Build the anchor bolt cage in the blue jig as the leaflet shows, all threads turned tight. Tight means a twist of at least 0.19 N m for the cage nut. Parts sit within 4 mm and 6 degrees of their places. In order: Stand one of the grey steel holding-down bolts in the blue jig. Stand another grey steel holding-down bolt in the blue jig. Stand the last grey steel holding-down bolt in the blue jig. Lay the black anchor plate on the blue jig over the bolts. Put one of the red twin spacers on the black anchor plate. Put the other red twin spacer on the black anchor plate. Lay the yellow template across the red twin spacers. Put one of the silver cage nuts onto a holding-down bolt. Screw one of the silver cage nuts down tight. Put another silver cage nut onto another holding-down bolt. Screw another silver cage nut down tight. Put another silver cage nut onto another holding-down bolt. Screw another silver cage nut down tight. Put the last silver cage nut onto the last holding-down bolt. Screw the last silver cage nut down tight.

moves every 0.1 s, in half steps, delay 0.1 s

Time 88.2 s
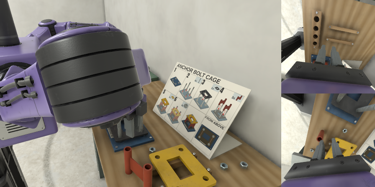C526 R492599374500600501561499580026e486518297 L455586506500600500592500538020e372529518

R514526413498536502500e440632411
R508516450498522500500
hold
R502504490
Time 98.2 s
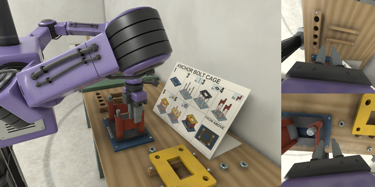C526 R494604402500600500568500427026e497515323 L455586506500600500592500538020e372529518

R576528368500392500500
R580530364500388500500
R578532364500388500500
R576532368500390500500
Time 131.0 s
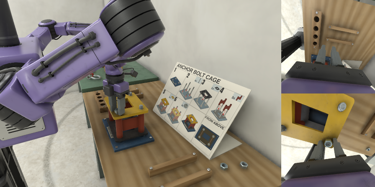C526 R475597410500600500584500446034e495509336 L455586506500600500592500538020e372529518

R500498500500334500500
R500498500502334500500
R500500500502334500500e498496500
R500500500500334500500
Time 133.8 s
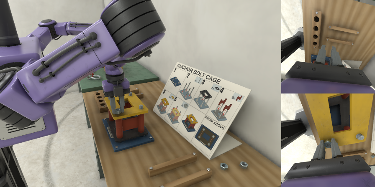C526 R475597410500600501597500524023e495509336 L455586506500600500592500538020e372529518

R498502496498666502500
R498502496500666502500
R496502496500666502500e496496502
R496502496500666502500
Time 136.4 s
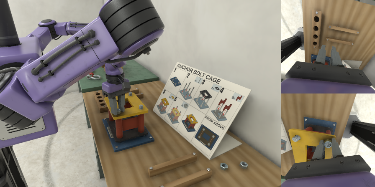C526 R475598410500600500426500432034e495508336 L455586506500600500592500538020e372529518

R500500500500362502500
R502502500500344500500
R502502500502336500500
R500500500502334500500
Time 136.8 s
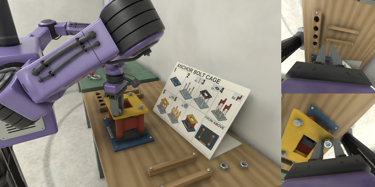C526 R475598410500600500489500401034e495509336 L455586506500600500592500538020e372529518

R500500500502334500500
R500500500500334500500
R500500500500334500500
R500500500500334500500
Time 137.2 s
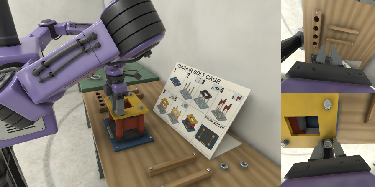C526 R475598410500600500570500429034e496509336 L455586506500600500592500538020e372529518

R500500500500334500500
R500500500502334500500
R500498500502334500500
R500498500502334500500e496494500
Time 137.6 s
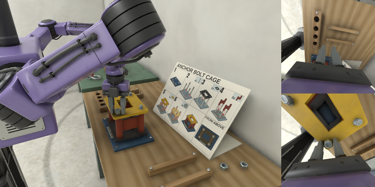C526 R475598410500600500599500511034e496510336 L455586506500600500592500538020e372529518

R500500500500334500500
R500500500500334500500
R500500500500334500500
R500500498500334500500
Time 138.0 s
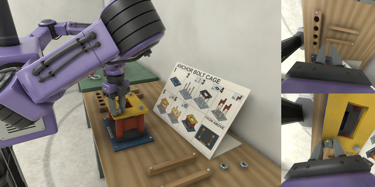C526 R475598410500600500554500584034e495509336 L455586506500600500592500538020e372529518

R500500498500334500500
R500500498500334500500
R500500500500334500500
R500500500500336500500
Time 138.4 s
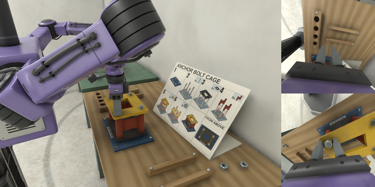C526 R475598410500600500468500595034e496509336 L455586506500600500592500538020e372529518

R500500500500350500500
R500500500500376500500
R500500500500446500500
R500500500500520500466
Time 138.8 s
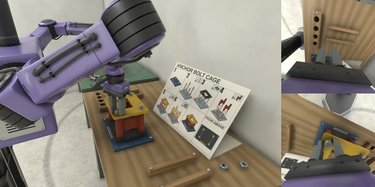C526 R475598410500600500411500545034e496510336 L455586506500600500592500538020e372529518

R500500500500590500500
R500500500500632500500e498496500
R500500500500654500500
R500500500500662500500
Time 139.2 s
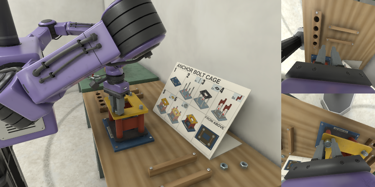C526 R475598410500600500437500578023e496509336 L455586506500600500592500538020e372529518

R500500500500664500500
R500500500500666500500
R500500500500666500500
R500500498500666500500
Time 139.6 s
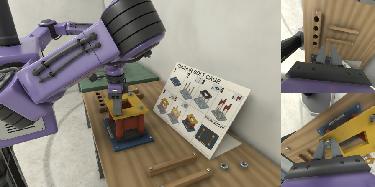C526 R475598410500600500521500598023e496510336 L455586506500600500592500538020e372529518

R500500498500666500500e498496500
R500500498500666500500
R500500498500666500500
R500500498500666500500
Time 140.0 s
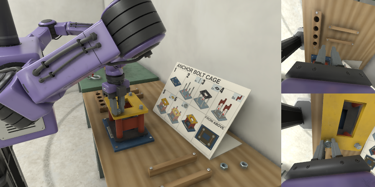C526 R475598410500600500589500545023e496509336 L455586506500600500592500538020e372529518

R500500498500666500500
R500500498498666502500
R498500498500666502500
R498500498500666502500e496496502
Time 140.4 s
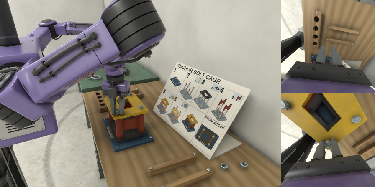C526 R475598410500600500591500458023e496510336 L455586506500600500592500538020e372529518

R498500498500666500500
R498500500500666502500
R498500500500668502500
R498500500500668502500
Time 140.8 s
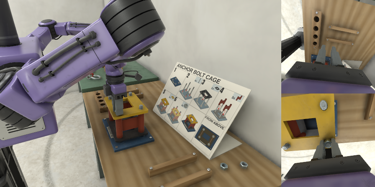C526 R475598410500600500535500406023e495509336 L455586506500600500592500538020e372529518

R498500500500666502500
R498500500500658502500
R498500500500616502500
R498500500500568502500
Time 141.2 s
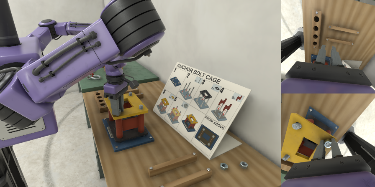C526 R475598410500600500441500419023e495509336 L455586506500600500592500538020e372529518

hold
hold
hold
hold
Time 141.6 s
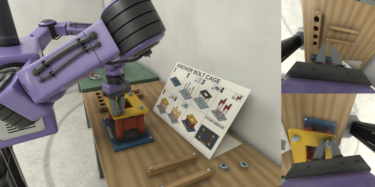C526 R475598410500600500426500433023e495509336 L455586506500600500592500538020e372529518

R500500500500452500511
R500500498500404500500
R500500498500362500500
R500500498500346500500
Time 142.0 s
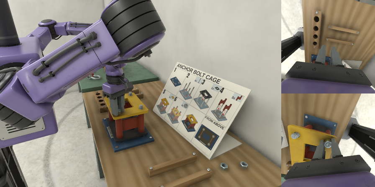C526 R475598410500600500440500420023e495509336 L455586506500600500592500538020e372529518

R500500500500340500500
R498500500500340500500
R500500500500338500500
R500500500500338500500
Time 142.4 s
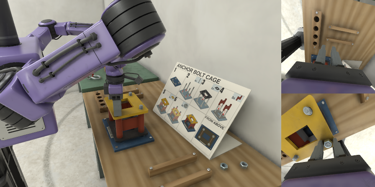C526 R475598410500600500519500402034e496510336 L455586506500600500592500538020e372529518

R500500500500338500500
R500498500502338500500
R500498500502338500500e496494500
R500498500502338500500
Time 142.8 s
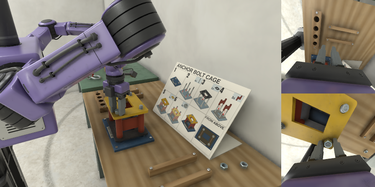C526 R475598410500600500592500461034e496510336 L455586506500600500592500538020e372529518

R500500500500338500500
R500500500500338500500
R500500500500340500500
R500500500500340500500
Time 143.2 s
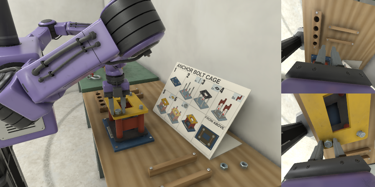C526 R475598410500600500589500546034e495509336 L455586506500600500592500538020e372529518

R500500498500338500500
R500500498500338500500
R500500500500338500500
R500500500500338500500
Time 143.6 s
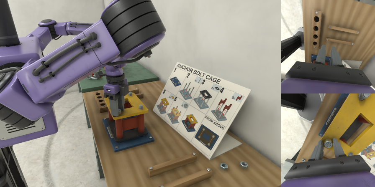C526 R475598410500600500522500598034e496510336 L455586506500600500592500538020e372529518

R500498500500338500500
R500498500500338500500
R500498500500338500500
R500500500500346500500
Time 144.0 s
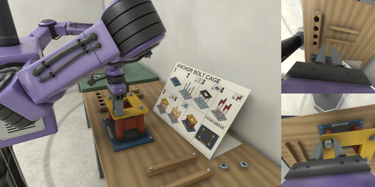C526 R475598410500600500448500586034e496510336 L455586506500600500592500538020e372529518

R500500500500388500500
R500500500500434500500
hold
hold
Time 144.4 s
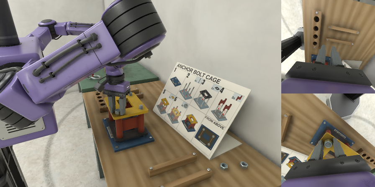C526 R475598410500600500405500532034e496510336 L455586506500600500592500538020e372529518

hold
hold
R500500500500546500466
R500500500500592500500e498496500
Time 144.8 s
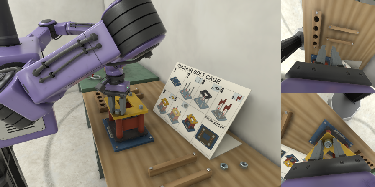C526 R475598410500600500405500531034e496510336 L455586506500600500592500538020e372529518

R500500500500632500500
R500500500500646500500
R500500500500652500500
R500500500500652500500
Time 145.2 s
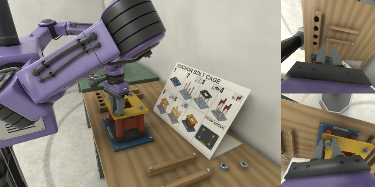C526 R475598410500600500436500576026e496509336 L455586506500600500592500538020e372529518

R500500498500654500500
R500500498500654500500
R500500498500654500500e498496500
R500500498500654500500
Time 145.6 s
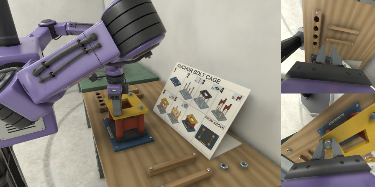C526 R475598410500600500523500597026e496510336 L455586506500600500592500538020e372529518

R500500498500654500500
R500500498498654500500
R500500498498654500500
R500500498500654500500
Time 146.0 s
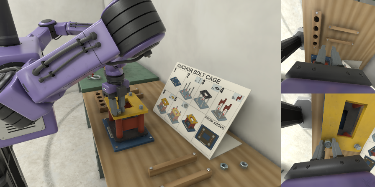C526 R475598410500600500587500549026e496509336 L455586506500600500592500538020e372529518

R500500498500652500500
R500500498500652500500e498496500
R500500498500652502500
R500500498500654502500
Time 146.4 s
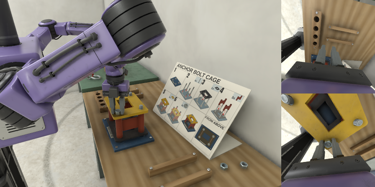C526 R475598410500600500595500469026e496509336 L455586506500600500592500538020e372529518

R498500498500654502500
R498500498500654502500
R498500498500654500500
R498500500500650502500
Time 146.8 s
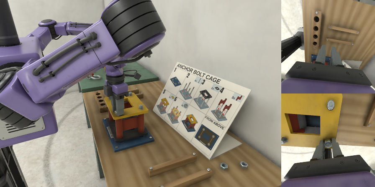C526 R475598410500600500542500409026e496509336 L455586506500600500592500538020e372529518

R498500500500626502500e498496502
R498500500500598502500
R500500500500574500500
R498500500500562500500
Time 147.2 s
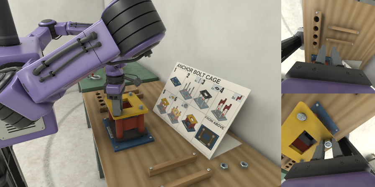C526 R475598410500600500476500403026e495509336 L455586506500600500592500538020e372529518

R500500500500558500500
R500500498500558500500
R500500498500558500500
R498500500500558500500
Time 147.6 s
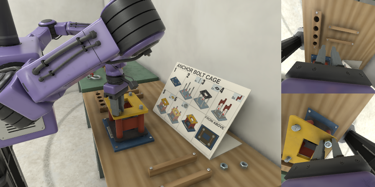C526 R475598410500600500447500415026e495509336 L455586506500600500592500538020e372529518

R498500500500558500500
R498500500500558500500
R500500500500558500500
R500498500500558500500
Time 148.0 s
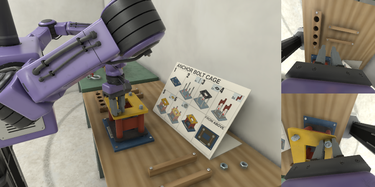C526 R475598410500600500426500433026e495509336 L455586506500600500592500538020e372529518

R500498500500558500500
R500498500500558500500
R500498500500558500500
R500498500500554500500
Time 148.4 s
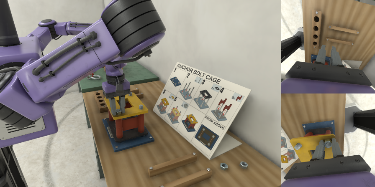C526 R475598410500600500407500463026e496509336 L455586506500600500592500538020e372529518

R500498500500540500500
hold
hold
hold
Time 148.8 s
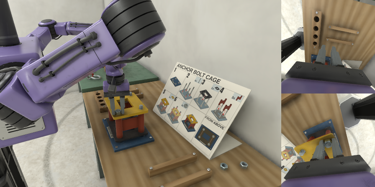C526 R475598410500600500401500483026e496509336 L455586506500600500592500538020e372529518

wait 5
R500496500
hold
hold
R500496500500454500510
R500496500500408500508
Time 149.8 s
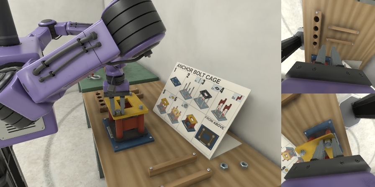C526 R475598410500600500401500483029e496509336 L455586506500600500592500538020e372529518

R498498498500368500500
R500500498500352500500
R500500498500346500500
R500500500500346500500
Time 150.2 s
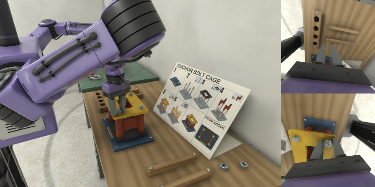C526 R475598410500600500433500426034e496509336 L455586506500600500592500538020e372529518

R500500500500344500500
R500500500500344500500
R500500500500344500500
R500500500500352500500
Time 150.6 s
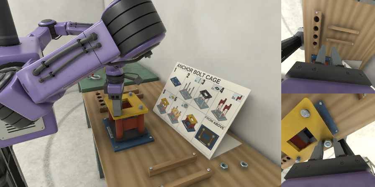C526 R475598410500600500510500401034e496510336 L455586506500600500592500538020e372529518

R500500500502392500500
R500500500502438500500
R500500500500474500500
hold
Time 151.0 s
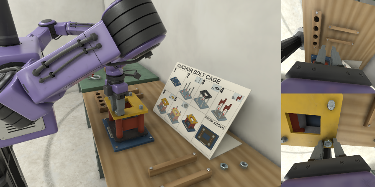C526 R475598410500600500562500422034e496510336 L455586506500600500592500538020e372529518

hold
R500500500500500500500
R498500500500504500466
R500500498500520500500e496494500
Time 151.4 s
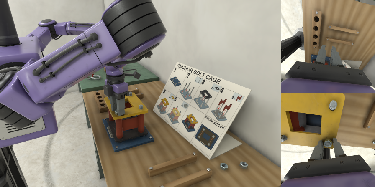C526 R475598410500600500563500422027e496510336 L455586506500600500592500538020e372529518

R500500498500538500500
R500500498500554500500
R500500498500562500500
R500500500500564500500
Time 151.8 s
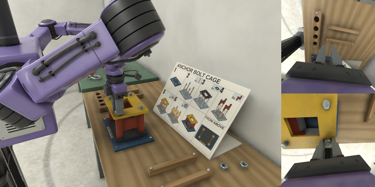C526 R475598410500600500544500410026e495509336 L455586506500600500592500538020e372529518

R500500500500562500500
R502500500500552500500
R500500498500538500500
R500500498500528500500
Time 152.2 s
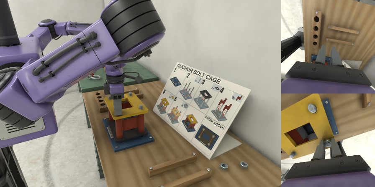C526 R475598410500600500515500401023e496509336 L455586506500600500592500538020e372529518

R500500498500524500500
R500500498500522500500
R500500500500500500500
hold
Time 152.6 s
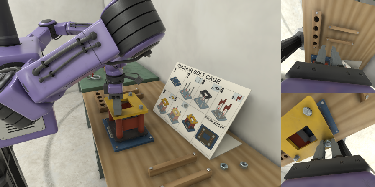C526 R475598410500600500505500400023e496509336 L455586506500600500592500538020e372529518

hold
hold
hold
R500500498500504500500
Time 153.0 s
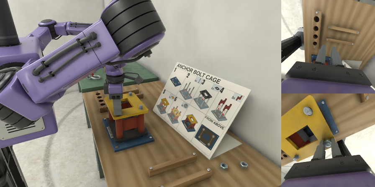C526 R475598410500600500508500400023e496509336 L455586506500600500592500538020e372529518

R500500498500512500500
hold
hold
R500500500500506500500
hold
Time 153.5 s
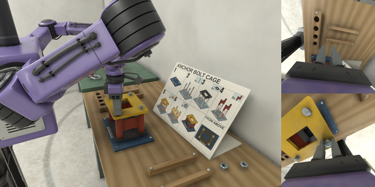C526 R475598410500600500504500400023e496509336 L455586506500600500592500538020e372529518

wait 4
R500502498
hold
hold
R500502498500510500500
R500502498500516500500
R500502498500516500500
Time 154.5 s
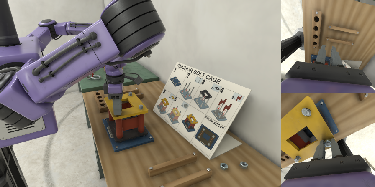C526 R475598410500600500501500400023e496509336 L455586506500600500592500538020e372529518

R500502498500512500500
hold
hold
hold
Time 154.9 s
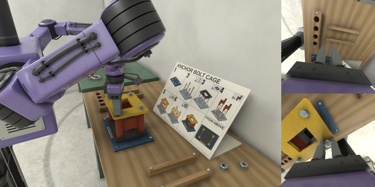C526 R475598410500600500497500400023e496509336 L455586506500600500592500538020e372529518

R500502498500504500515
hold
hold
hold
